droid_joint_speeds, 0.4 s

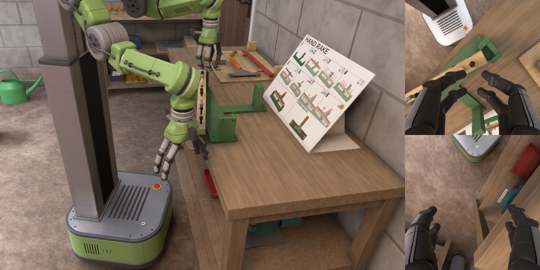R joints 35 -28 62 58 144 112 61, 368 -396 834, 0 0 -100, 67 74 0, 126, tips 18 -74 147, 18 74 147, -18 74 147, -18 -74 147. L joints -15 -44 78 72 50 -133 -52, 386 111 941, 2 -3 -100, 44 90 -2, 27, tips 19 23 146, 18 -20 146, -18 -18 146, -18 17 146. Torso joints 796. Base. Camera 495 -1123 1399, -8 84 -54, 99 12 4

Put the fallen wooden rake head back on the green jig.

[0.00, 0.00, 0.00, 0.00, 0.00, 0.00, 0.00, 0.00, 0.000, 0.000, 0.000, 0.000, 0.000, 0.000, 0.000, 0.000, 0.000, 0.000, 0.000, 0.000, 0.43, 0.22, 0.09, -0.19, 0.16, -0.22, -0.27, 0.87, 0.000, -0.002, -0.001, 0.000, 0.005, 0.000, 0.000, -0.002, 0.000, 0.000, 0.001, 0.000, 0.000, 0.000, 0.000, 0.000]
